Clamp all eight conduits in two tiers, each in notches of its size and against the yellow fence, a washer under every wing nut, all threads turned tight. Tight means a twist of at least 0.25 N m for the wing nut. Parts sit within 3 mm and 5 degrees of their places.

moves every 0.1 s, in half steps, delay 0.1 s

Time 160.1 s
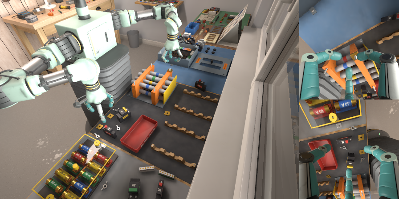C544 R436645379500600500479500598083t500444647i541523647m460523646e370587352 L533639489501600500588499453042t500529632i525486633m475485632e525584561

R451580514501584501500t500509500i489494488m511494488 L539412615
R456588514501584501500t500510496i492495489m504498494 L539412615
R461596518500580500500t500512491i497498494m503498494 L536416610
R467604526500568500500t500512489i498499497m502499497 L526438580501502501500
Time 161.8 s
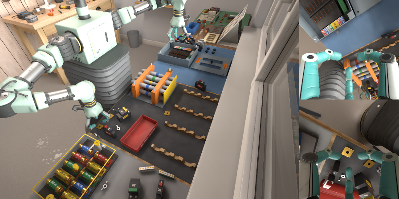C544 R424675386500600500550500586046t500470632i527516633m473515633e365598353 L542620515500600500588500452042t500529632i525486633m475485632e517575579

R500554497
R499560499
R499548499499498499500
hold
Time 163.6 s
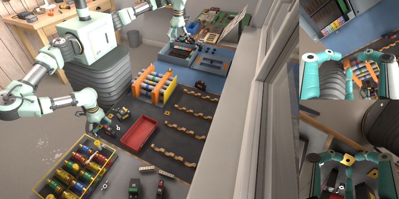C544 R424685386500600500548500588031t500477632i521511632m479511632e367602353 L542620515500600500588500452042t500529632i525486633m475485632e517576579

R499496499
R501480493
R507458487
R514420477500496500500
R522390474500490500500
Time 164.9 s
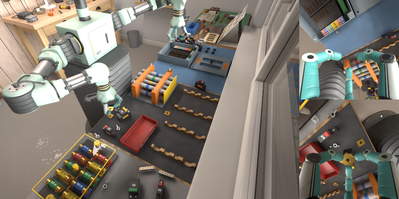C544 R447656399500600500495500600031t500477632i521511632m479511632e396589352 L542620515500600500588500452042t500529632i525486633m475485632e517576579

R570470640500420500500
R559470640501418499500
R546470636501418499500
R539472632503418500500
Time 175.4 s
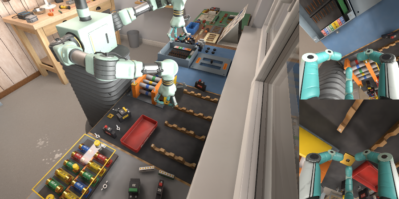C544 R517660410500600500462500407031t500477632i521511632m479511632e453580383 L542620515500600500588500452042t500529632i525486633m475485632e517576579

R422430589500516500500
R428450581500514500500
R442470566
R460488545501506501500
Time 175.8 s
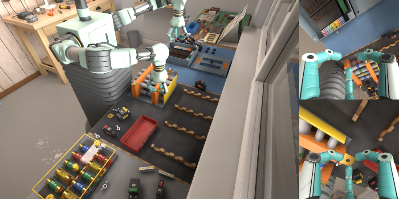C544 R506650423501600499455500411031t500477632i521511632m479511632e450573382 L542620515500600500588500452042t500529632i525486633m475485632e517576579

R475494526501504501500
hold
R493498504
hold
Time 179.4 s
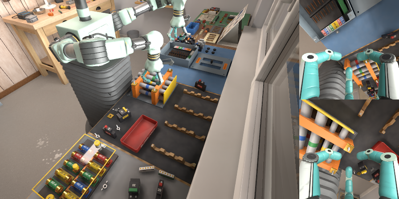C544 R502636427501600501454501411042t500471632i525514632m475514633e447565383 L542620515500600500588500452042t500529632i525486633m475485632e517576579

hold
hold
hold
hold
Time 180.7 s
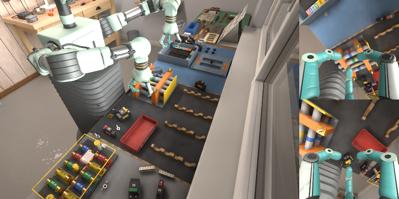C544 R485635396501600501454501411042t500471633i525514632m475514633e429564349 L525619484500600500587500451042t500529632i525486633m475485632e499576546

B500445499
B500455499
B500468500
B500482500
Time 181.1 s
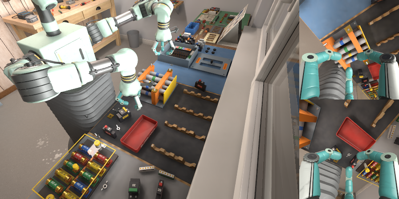C544 R474635377501600501454502411042t500471633i525514632m475514633e419564333 L514619465501600500587500451042t500529632i525486633m475485632e489576529

hold
hold
hold
hold
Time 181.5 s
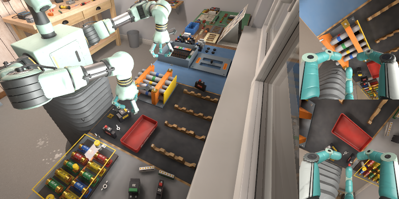C544 R474635376501600501454501411042t500471633i525514632m475514633e419564332 L514620464500600500587500451042t500529632i525486633m475485632e489576528

hold
hold
hold
hold
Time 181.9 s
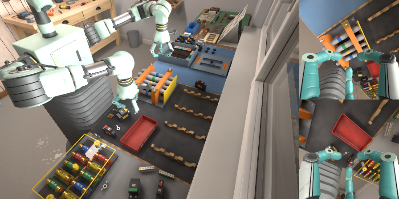C544 R473635375501600501454501411042t500471633i525514632m475514633e418564331 L513620463500600500587500451042t500529632i525486633m475485632e489576528

hold
R490462490 L463514475500516500500t500502500i502499500m498499500
R478432474500502500500 L428532448500534500500
R456426441500506500500 L398548424500546500500
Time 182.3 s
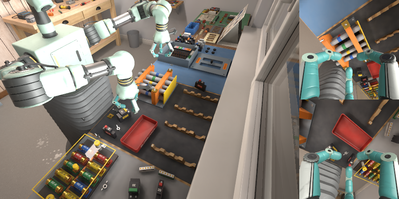C544 R473633375501600501454501411042t500471633i525514632m475514633e417562331 L512621462500600499586500449043t500530632i526486633m475485632e489577527

R435446412500508500500 L387554416500548500500
R420468390500510500500 L382558414500548500500
R412480379500512500500 L381558413500550500500
R411484376499512501500 L380560414500554500500
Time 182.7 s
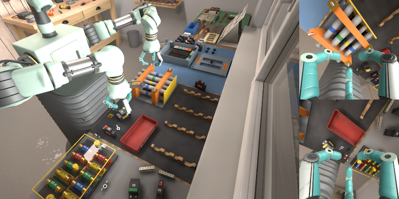C544 R464624362501600501450501413042t500471633i525514632m475514633e403558322 L496629449501600500570500429046t500531632i527485633m473484633e494580517

R409484376499512501500 L381558416499556501500
R410484377499512501500 L381558416499558501500
R407484377499512501500 L381558416499560501500
R410486377499512501500 L381558416500562500500
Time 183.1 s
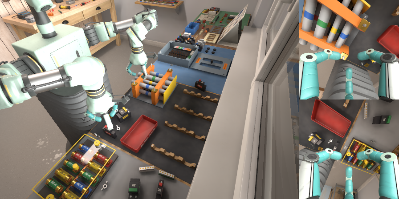C544 R451622343501600500445501417042t500471633i525514632m475514633e384559312 L478639436501600500546500411046t500531632i527485633m473484633e499585500

R410484377499512501500 L381560416500564500500
R410486377499512501500 L381560416500564500500
R414484384499510501500 L383560417499564501500
R436488416 L383560417499562501500
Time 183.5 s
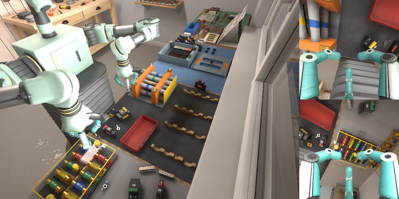C544 R438620324500600500440500420042t500471633i525514632m475514633e367561307 L460648423501600500514500401046t500531632i527485633m473484633e500590476

R462492453499504501500 L385562420499560501500
L393570424499560501500
L404582432499558501500
L430596452499546501500
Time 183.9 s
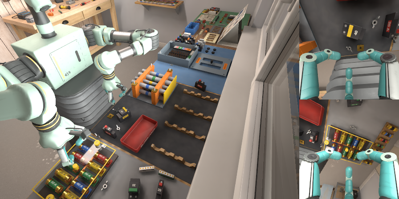C544 R431620315500600500438500422042t500471633i525514632m475514633e361562306 L443658410500600500482500402046t500531632i527485633m473484633e495596453

L459602474
L480580492
R499496504 L494552500499504499500
hold
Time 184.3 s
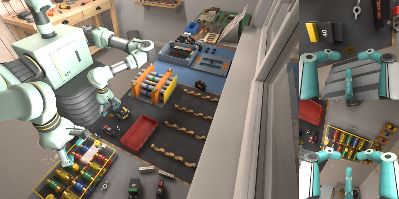C544 R431620315500600500438500422042t500471633i525514632m475514633e362562306 L436673405500600500466500406046t500531632i527485633m473484633e491605446

hold
hold
hold
hold
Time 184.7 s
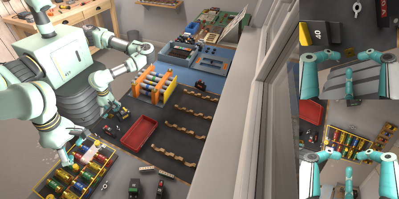C544 R431620315500600500438500422042t500471633i525514632m475514633e361562306 L436675405500600500466500406046t500531632i527485633m473484633e491606446

hold
hold
hold
R500496506
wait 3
R500496503
hold
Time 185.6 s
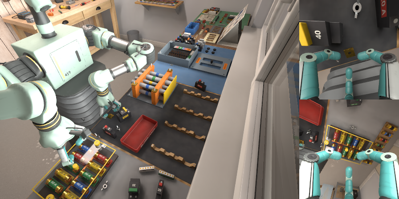C544 R432619315500600500438500422042t500471633i525514632m475514633e362562306 L436675405501600500466500406046t500531632i527485633m473484633e491606446

hold
L499522504
L499546504
L499562504
L499558504
L499538504
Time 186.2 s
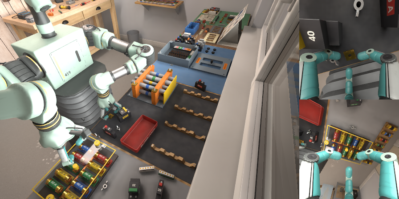C544 R432619315500600500438500422042t500471633i525514632m475514633e362562306 L436681405500600500466500406046t500531632i527485633m473484633e491611446

L499520504499500501500
hold
hold
hold
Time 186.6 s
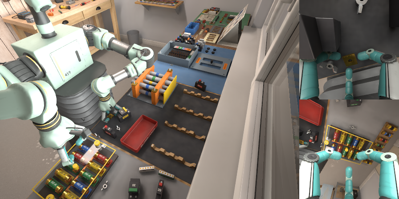C544 R432619315500600500438500422042t500471633i525514632m475514633e362562306 L436685405500600500466500406046t500531632i527485632m473485632e491613447

Lt500498501i496501501m503502501
Lt500490501i490505501m510506501
Lt500490500
Lt500488500i490506500m510506500
L500502503t500499498i496503498m502501498
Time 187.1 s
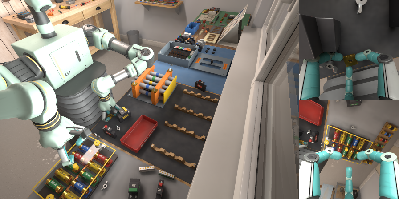C544 R432619315500600500438500422042t500471633i525514632m475514633e362562306 L436685405500600499466499406032t500524634i521487633m480488633e491612447

Lt500493494i488508491m511506492
Lt500487490i481512484m518511485
Lt500485490i480513484m520511484
hold
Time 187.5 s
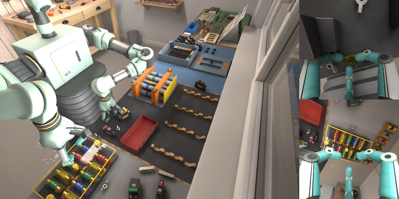C544 R432619315500600500438500422042t500471633i525514632m475514633e362562306 L436685405500600499466499406031t500524632i520488632m480489632e491613447

hold
L500498503
L500480503
L500454503
L499414501t500487491i482512486m518509487
L500382503t500490493i485510490m514504491
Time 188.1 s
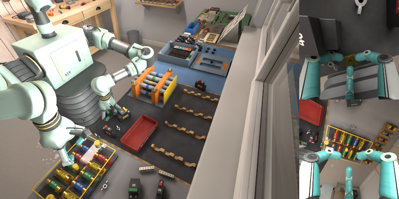C544 R432619315500600500438500422042t500471633i525514632m475514633e362562306 L436680405500600499466499406031t500524633i521488632m480492631e491609447

L502360507
L507354515t500490494i485510490m514503492
L522366538t500488493i483511488m516504490
L542386563500498500500t500487492i481513486m518505489e528428577
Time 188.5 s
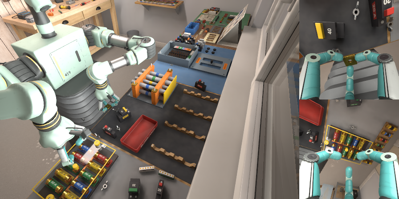C544 R432619315500600500438500422042t500471633i525514632m475514633e362562306 L437659407500600499466499406031t500524632i521488632m480492631e493594448

L565420585t500485491i479514484m520506487e539446618
L584448597e541466648
L599474599501498501500
L609486597503498500500t500485490i479514483m520506487
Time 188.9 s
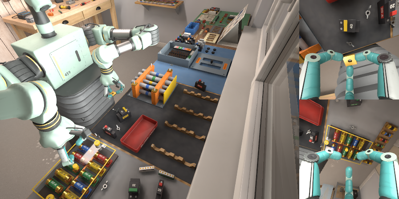C544 R432619315500600500438500422042t500471633i525514632m475514633e362562306 L448649420500600499467499406030t500524633i522488633m481491631e499587468

L612490600501496499500
L614492607
L608494618
L603494630500498500500
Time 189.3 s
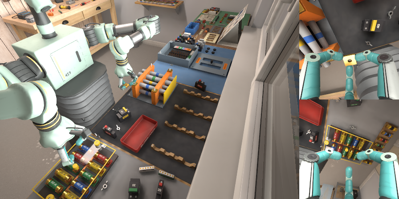C544 R432619315500600500438500422042t500471633i525514632m475514633e362562307 L466648435500600499468500405030t500524632i523489633m482491631e500585497

L590494640500498500500m518506488
L579494646500496500500
L565494646
L555494645
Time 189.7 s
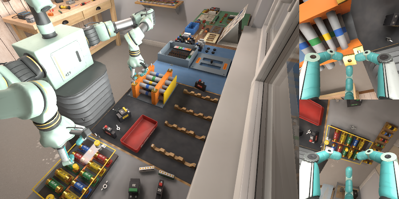C544 R432619315500600500438500422042t500471633i525514632m475514633e362562307 L479647457500600499470499405030t500524632i523489633m482491631e491585527

L552494639501498499500
L556494635501498499500
L566494630
L573494623501498499500
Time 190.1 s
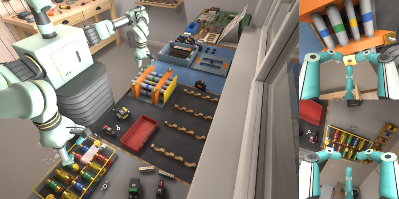C544 R432619316500600500438500422042t500471633i525514632m475514633e362562307 L488647478500600499471499404030t500524632i523489633m482491631e477589548

L568504608
L558512587501498499500
L539516560i477513482m518505489
L522512535
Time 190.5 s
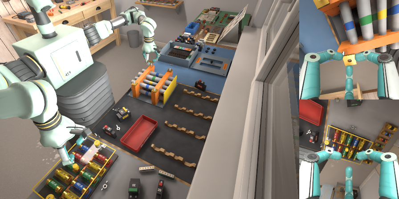C544 R432619316500600500438499422042t500471633i525514632m475514633e362562307 L498648493500600499472499404030t500524632i523489633m482490631e468592557

hold
L503500506
hold
hold
hold
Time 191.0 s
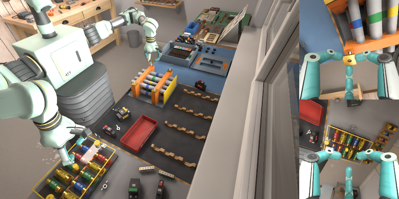C544 R432619316500600500438499422042t500471633i525514632m475514633e362562307 L499649495500600500472500404030t500524632i523489633m483490631e467593558

hold
hold
L497496497
Lm517505490
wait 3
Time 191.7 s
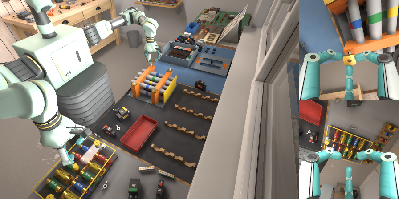C544 R432619316500600500438499422042t500471633i525514632m475514633e362562307 L499649494500600500472500404030t500523632i523488633m482490632e467593557

L497500500500496500500
L497504497501490501500
L497508497503484503500
L496510496504484501500
L497510497504486501500
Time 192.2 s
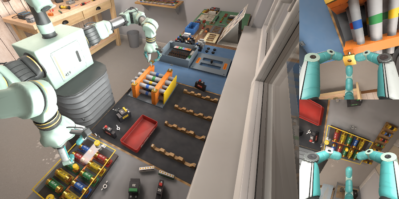C544 R432619316500600500438499422042t500471633i525514632m475514633e362562307 L499650494500600500477500403030t500523632i523488633m482490632e468593557

L496510499
L497510500
L497510500t500486491i476513481m516504490
L499512501
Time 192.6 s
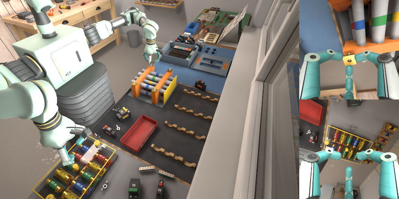C544 R432619315500600500438499422042t500471633i525514632m475514633e362562307 L499652494499600502482502402030t500523632i523488633m482490632e468593556

L499496501
hold
L499486499
hold
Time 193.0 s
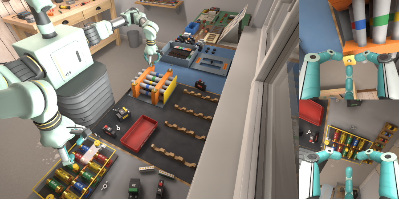C544 R432619316500600500438499422042t500471633i525514632m475514633e362562307 L499652494499600502482502402030t500523632i523488633m482490632e468593556

hold
hold
hold
L497502500
L499506501501502501500
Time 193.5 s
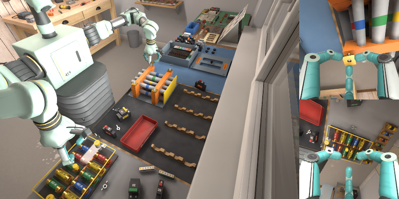C544 R432619316500600500438499422042t500471633i525514632m475514633e362562307 L499652494499600502482502402030t500523632i523488633m482490632e469593556

L499510501
L500512500
L499512499501500501500
L499512499501500501500
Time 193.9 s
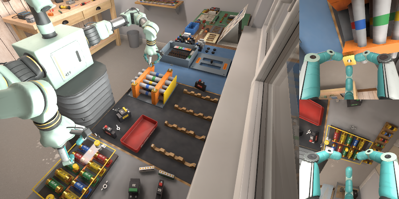C544 R432619315500600500438499422042t500471633i525514632m475514633e362562307 L499654494498600503481502402030t500523632i523488633m482490632e469593556

L499512499501502501500t501488492m516504490
L500512500501502501500
hold
hold
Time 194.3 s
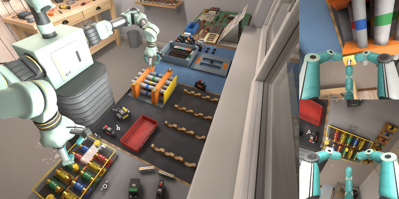C544 R432619316500600500438499422042t500471633i525514632m475514633e362562307 L499656494497600504480503402030t500523632i523488633m482490632e470594555

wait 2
Lt500492495i483510488m511503494
L500500500500502500500t500498499i495503498m503501499
Lt500501500i501500500m499499500
L499494499t500503500i503499500m498498500
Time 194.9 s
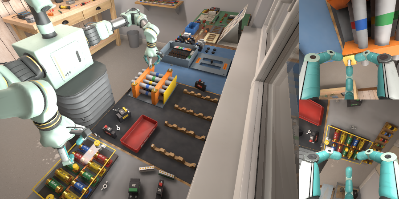C544 R432619316500600500438499422042t500471633i525514632m475514633e362562307 L499656494497600504480503402031t500523632i522488633m481490633e470594555

L493466490t500504500i504498501m497498500
L484436476t500505500i505497501m494497500
L462436447500496500500i501499500m495497500
L438456418500494500500
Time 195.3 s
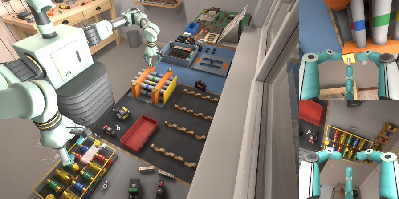C544 R432619316500600500438499422042t500471633i525514632m475514633e362562307 L498652492497600504479503402040t500528632i526486633m477488632e471592554

L420482395500492500500
L414496384499492499500
L417500378499492499500e580480397
L426500375499492499500
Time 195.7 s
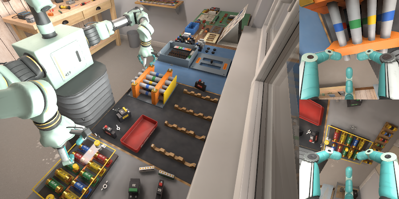C544 R432619315500600500438499422042t500471633i525514632m475514633e362562307 L487648476498600504483503401042t500529632i525486633m475486632e482589542

L431498370497492500500
L434498367497492500500
L428500364497492500500
L420500364497492500500
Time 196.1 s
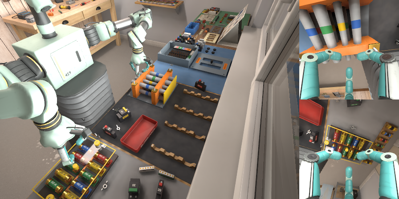C544 R432619315500600500438499422042t500471633i525514632m475514633e362562307 L477648456498600503487503401042t500529632i525486633m475486632e494587520

L410500369497490500500
L402500374496490499500
L393500386496490499500
L388504395496490499500
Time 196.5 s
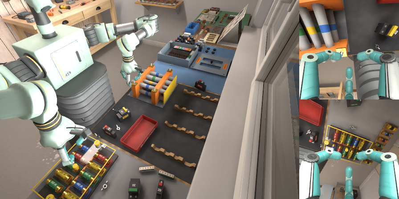C544 R432619315500600500438499422042t500471633i525514632m475514633e362562307 L464649436499600502492502400042t500529632i525486633m475486632e501589491

L389514404497490500500
L397530411497490500500
L418564429497490500500
L444594449499490499500
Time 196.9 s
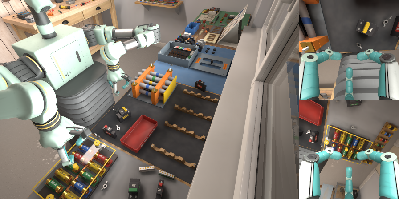C544 R432619315500600500438500422042t500471633i525514632m475514633e362562307 L448651420499600501497501400042t500529632i525486633m475486632e499594465

L468614472
L486614489
L496586499497498500500
L499554501
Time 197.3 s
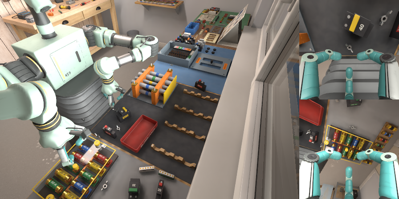C544 R432619315500600500438500422042t500471633i525514632m475514633e362562307 L443668415500600501501501400042t500529632i525486633m475486632e496606459

hold
hold
hold
hold
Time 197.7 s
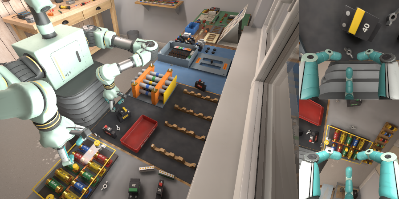C544 R432619315500600500438500422042t500471633i525514632m475514633e362562307 L443673415500600500501500400042t500529632i525486633m475486632e496609459

hold
hold
hold
L500498506
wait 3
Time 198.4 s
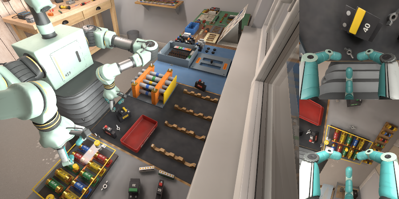C544 R432619315500600500438500422042t500471633i525514632m475514633e362562307 L443673415500600500501500400042t500529632i525486633m475486632e496609460

hold
L501524504
L501550504
L501566504
L500562503
